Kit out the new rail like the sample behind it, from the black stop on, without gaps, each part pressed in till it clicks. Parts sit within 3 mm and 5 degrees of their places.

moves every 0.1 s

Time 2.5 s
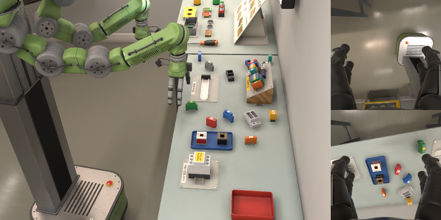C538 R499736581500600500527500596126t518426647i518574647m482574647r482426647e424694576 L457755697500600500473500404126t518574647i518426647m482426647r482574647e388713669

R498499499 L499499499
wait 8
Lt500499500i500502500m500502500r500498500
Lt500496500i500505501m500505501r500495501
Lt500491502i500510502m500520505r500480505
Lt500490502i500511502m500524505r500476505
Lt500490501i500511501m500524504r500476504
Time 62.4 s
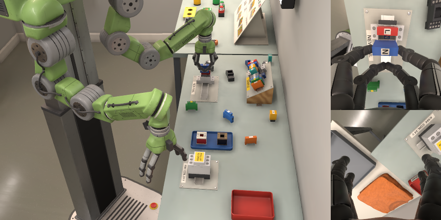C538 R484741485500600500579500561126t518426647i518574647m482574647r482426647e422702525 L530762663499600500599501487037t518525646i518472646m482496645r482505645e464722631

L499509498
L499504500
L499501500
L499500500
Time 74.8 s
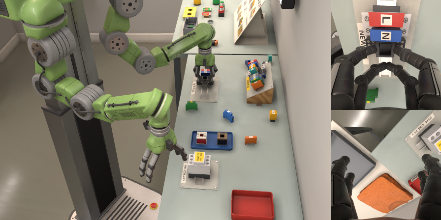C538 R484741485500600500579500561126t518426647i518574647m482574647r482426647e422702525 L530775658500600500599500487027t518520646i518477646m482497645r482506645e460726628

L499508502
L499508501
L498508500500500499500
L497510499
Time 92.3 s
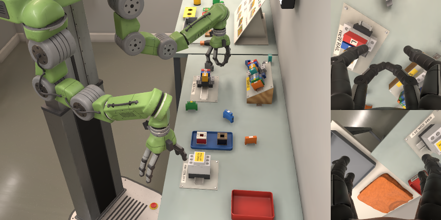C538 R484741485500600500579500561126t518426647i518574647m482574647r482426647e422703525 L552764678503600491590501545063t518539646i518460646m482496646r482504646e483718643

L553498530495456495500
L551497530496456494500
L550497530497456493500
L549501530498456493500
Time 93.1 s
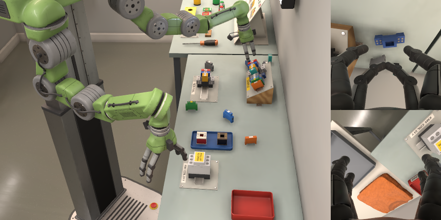C538 R484741485500600500579500561126t518426647i518574647m482574647r482426647e422703525 L591769701526597500497501600063t518539646i518460646m482496646r482504646e508701660

L513510509501486496500
L505504504501493498500
L500501500501498499500
hold
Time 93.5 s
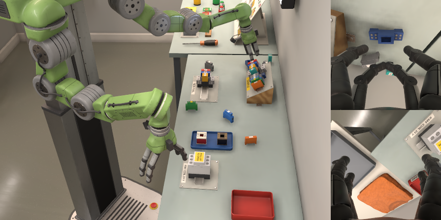C538 R484741485500600500579500561126t518426647i518574647m482574647r482426647e422703525 L594771702527596503488500599063t518539646i518460646m482496646r482504646e511699661

hold
hold
hold
L499503500t500495500i500505500m500500501r500500501
L498507500500499500500m500499501r500501501
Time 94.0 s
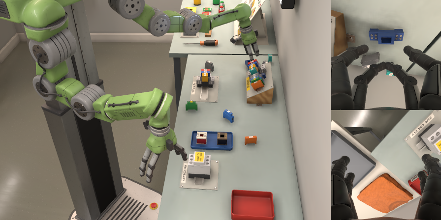C538 R484741485500600500579500561126t518426647i518574647m482574647r482426647e422703525 L594772702527596503488500599062t518539646i518461646m482495646r482505646e511699661

L497512499t500495500m500499500
L498515499t500495500i500505500r500500499
L498513499t500495500i500505500
L499508500t500495500
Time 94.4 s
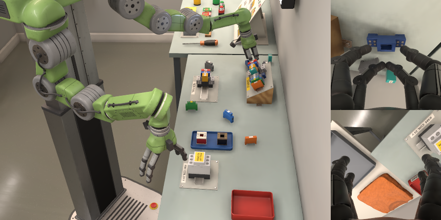C538 R484741485500600500579500561126t518426647i518574647m482574647r482426647e422703525 L594777702527596503488500599049t518532646i518467646m482493647r482507647e512699661

L498504499t500495500i500504500r500498500
Lt500495500i500504500m500502500
Lt500495500i500504500
L498498500t500495500i500504500
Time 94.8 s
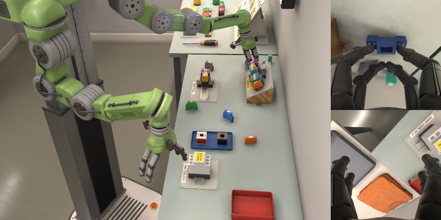C538 R484741485500600500579500561126t518426647i518574647m482574647r482426647e422703525 L594779702527596503488500599039t518526646i518471646m482493647r482507647e512699661

Lt500495500i500504500
Lt500495500i500504500r500498499
Lt500495500i500504500m500503499r500497499
Lt500495499i500507499m500509496r500491496
Lt500484494i500524492m500525486r500475486
Lt500474487i500539481m500538473r500462473
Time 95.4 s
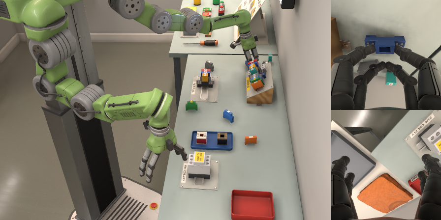C538 R484741485500600500579500561126t518426647i518574647m482574647r482426647e422703525 L594779702527596503488500599029t518520646i518476646m482495647r482505647e512699661

Lt500470484i500543476m500541468r500459468
Lt500470484i500543476m500542468r500459468
Lm500541468
Lt500471485
L498498499
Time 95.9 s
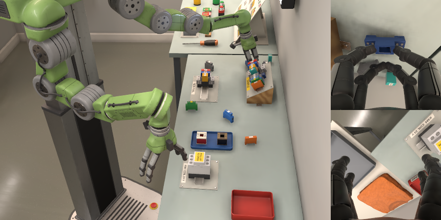C538 R484741485500600500579500561126t518426647i518574647m482574647r482426647e422703525 L594779702527596503488500599027t518519646i518476646m482496646r482505646e512699661

L498497499
hold
hold
hold
L494493496500503499500
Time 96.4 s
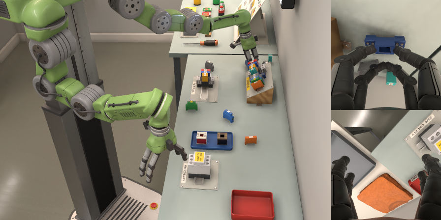C538 R484741485500600500579500561126t518426647i518574647m482574647r482426647e422703525 L594778702527596503488500599027t518519646i518476646m482496646r482505646e512699661

L489486491500508499500
L480475483500515500500
L472464475500523500500e474523486
L462459467500531500500
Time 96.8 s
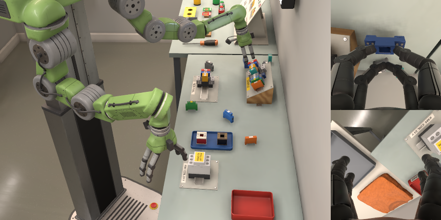C538 R484741485500600500579500561126t518426647i518574647m482574647r482426647e422703525 L587769696528596498508500600027t518519646i518476646m482496646r482505646e503708656

L456461463500536500500
L453471461499538501500
L452482461499540501500
L452492461499540501500
